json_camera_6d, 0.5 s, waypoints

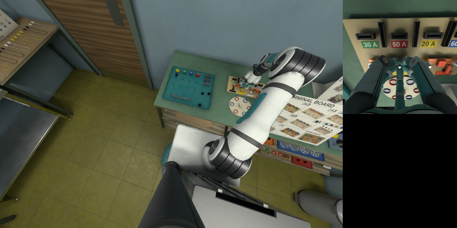R 582 -225 915, 0 36 93, 31 89 -34, 8, tips 0 -12 146, 11 -3 146, 8 9 146, -7 10 146, -12 -3 146. Base. Camera 818, 0 -36 -93
{"arm": {"position": [0.582, -0.225, 0.915], "rotation": [0.950, -0.291, 0.115, 0.313, 0.886, -0.342], "gripper": 0.008, "thumb": [0.000, -0.012, 0.146], "index": [0.011, -0.003, 0.146], "middle": [0.008, 0.009, 0.146], "ring": [-0.007, 0.010, 0.146], "little": [-0.012, -0.003, 0.146]}, "base": [0.000, 0.000, 0.000]}

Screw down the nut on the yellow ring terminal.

{"arm": {"position": [0.582, -0.223, 0.917], "rotation": [0.943, 0.312, -0.118, -0.333, 0.879, -0.340], "gripper": 0.005, "thumb": [0.000, -0.009, 0.146], "index": [0.009, 0.000, 0.145], "middle": [0.006, 0.008, 0.145], "ring": [-0.006, 0.008, 0.145], "little": [-0.009, -0.004, 0.145]}, "base": [0.000, 0.000, 0.000]}
